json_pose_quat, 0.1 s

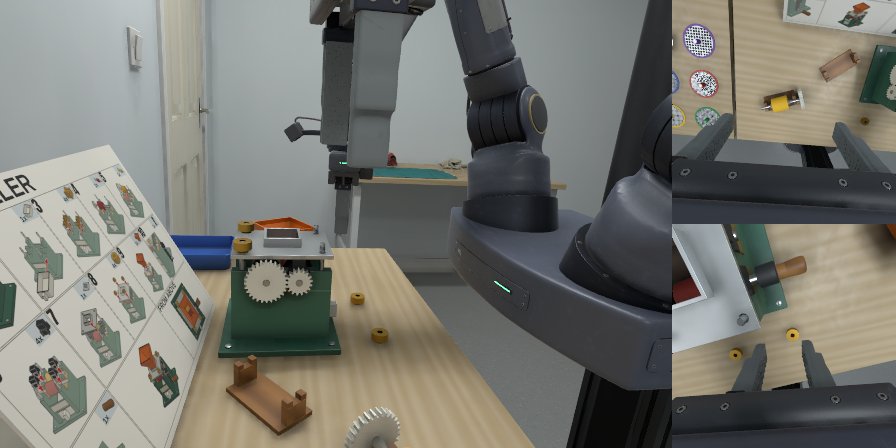R 363 -139 152, 0 0 -100, -21 -98 0, 38. L 438 269 325, 0 0 -100, 0 -100 0, 110. Base. Camera 490 553 345, -16 -95 -27, -99 15 6
{"right": {"position": [0.363, -0.139, 0.152], "rotation": [0.002, -0.994, 0.105, 0.001], "gripper": 0.038}, "left": {"position": [0.438, 0.269, 0.325], "rotation": [0.000, 1.000, 0.000, -0.001], "gripper": 0.110}, "base": [0.000, 0.000, 0.000]}

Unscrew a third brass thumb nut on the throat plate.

{"right": {"position": [0.384, -0.135, 0.172], "rotation": [-0.002, -0.983, 0.184, 0.001]}}
